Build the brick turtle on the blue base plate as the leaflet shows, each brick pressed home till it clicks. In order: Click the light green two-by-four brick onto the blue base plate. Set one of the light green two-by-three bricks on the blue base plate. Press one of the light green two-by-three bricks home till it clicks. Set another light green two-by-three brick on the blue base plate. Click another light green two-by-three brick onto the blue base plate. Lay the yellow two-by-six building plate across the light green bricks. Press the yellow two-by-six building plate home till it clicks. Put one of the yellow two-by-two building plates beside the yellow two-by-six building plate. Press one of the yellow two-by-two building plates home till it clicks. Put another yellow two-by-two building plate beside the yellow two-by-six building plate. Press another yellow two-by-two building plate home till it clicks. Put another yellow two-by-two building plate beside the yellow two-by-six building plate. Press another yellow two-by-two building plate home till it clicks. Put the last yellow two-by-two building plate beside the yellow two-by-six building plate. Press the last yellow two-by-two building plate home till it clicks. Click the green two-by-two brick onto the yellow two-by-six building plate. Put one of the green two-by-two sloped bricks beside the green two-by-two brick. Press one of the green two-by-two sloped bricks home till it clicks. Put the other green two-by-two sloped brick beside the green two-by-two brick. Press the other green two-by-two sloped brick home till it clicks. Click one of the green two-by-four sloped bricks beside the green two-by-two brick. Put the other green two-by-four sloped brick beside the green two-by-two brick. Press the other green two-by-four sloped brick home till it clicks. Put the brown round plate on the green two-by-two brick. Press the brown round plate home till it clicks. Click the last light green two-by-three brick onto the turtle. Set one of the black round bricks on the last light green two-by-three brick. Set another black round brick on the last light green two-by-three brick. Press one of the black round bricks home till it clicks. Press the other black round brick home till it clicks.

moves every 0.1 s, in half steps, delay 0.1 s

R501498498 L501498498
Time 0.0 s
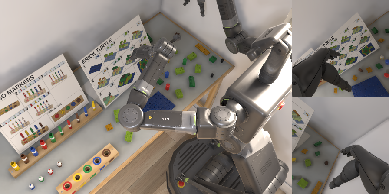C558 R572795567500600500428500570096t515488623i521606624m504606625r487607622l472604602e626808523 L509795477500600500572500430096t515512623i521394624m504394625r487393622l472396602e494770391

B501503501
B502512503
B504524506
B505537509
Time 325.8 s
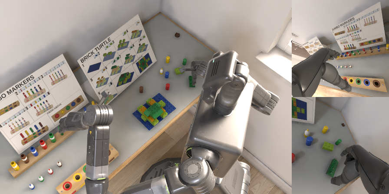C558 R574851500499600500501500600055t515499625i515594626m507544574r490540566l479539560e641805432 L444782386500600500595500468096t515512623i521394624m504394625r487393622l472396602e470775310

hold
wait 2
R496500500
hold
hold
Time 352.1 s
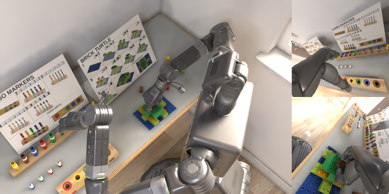C558 R520852450500600501427501431016t516525607i517567608m506545562r489543556l478541551e597778509 L444782386500600500595500468096t515512623i521394624m504394625r487393622l472396602e470775310

Re476470515
Re477472513
Re477474513
Re478474511
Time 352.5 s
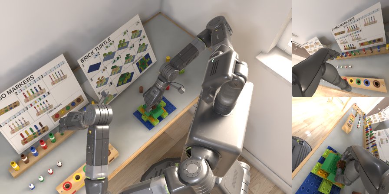C558 R520852450500600501427501431016t516525607i517567608m506545562r489543556l478541551e592772511 L444783386500600500595500468096t515512623i521394624m504394625r487393622l472396602e470775310

Re479476509
Re480478507
Re477480506
Re478478507
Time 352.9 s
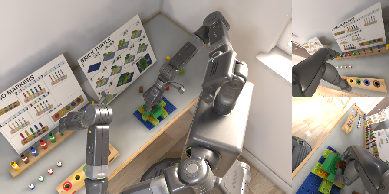C558 R520852450500600501427501431016t516525607i517567608m506545562r489543556l478541551e589769513 L444782386500600500595500468096t515512623i521394624m504394625r487393622l472396602e470775310

Re478478507
Re477478506
R501498498e479480505
Re487488502
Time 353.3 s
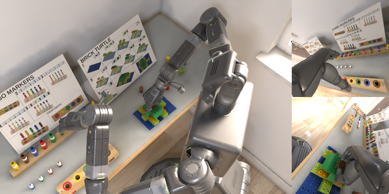C558 R520852450500600501427501431016t516525607i517567608m506545562r489543556l478541551e584763514 L444783386500600500595500468096t515512623i521394624m504394625r487393622l472396602e470775310

hold
hold
hold
R501502498496504495500
R503508499493510492500
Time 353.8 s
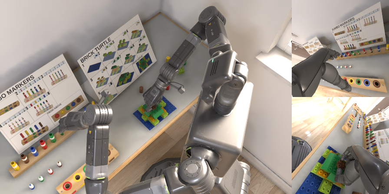C558 R520852450500600501427501431016t516525607i517567608m506545562r489543556l478541551e583763514 L444782386500600500595500468096t515512623i521394624m504394625r487393622l472396602e470775310

R500508500
R500508500
R500504500500498500500
R500500500500496500500
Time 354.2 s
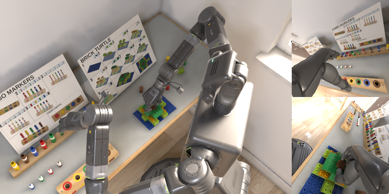C558 R520854451504600497424501434016t516525607i517567608m506545562r489543556l478541551e582763514 L444782386500600500595500468096t515512623i521394624m504394625r487393622l472396602e470775310

R502500501501502498500
R504500500501506498500
R506500497500502500500
R503500495500494500500
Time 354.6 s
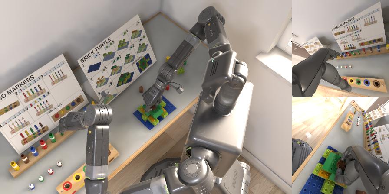C558 R520854451504600497424502435016t515525607i517567608m506545562r489543556l478541551e583763514 L444782386500600500595500468096t515512623i521394624m504394625r487393622l472396602e470775310

R498500495500498500500
R495500497500506500500
R498500499500504500500
R502502501500498500500
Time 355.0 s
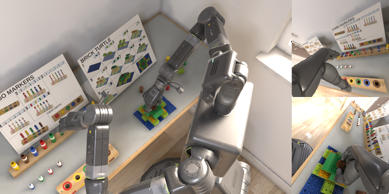C558 R520854450504600497423501436016t516525607i517567608m506545562r489543556l478541551e582764514 L444782386500600500595500468096t515512623i521394624m504394625r487393622l472396602e470775310

R502506501
R503510499
R503510499
hold
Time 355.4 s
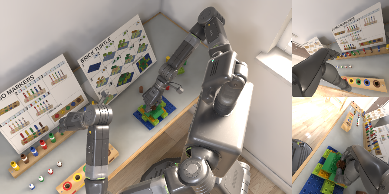C558 R520854450504600497424501435016t516525607i517567607m506545562r489543556l478541551e582763514 L444782386500600500595500468096t515512623i521394624m504394625r487393622l472396602e470775310

R503508499
R503506499
R503504499
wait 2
Rt500502499i500496499
R503502499t500500499i500499500
Rt500499500i500501500
Rt500498500i500502500
R503496499t500497500i500503500
R503488499t499496500i499503500
